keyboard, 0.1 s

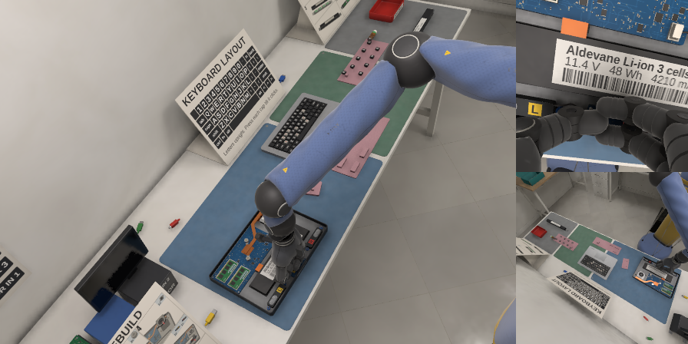R -82 1216 639, 1 100 4, 44 -4 90, 0, tips 0 -5 156, 15 4 158, -15 4 158. Base. Camera 1239, -11 77 63, 99 14 0

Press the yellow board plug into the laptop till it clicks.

> thumb 0 -2 1 index 0 1 1 middle 0 2 0
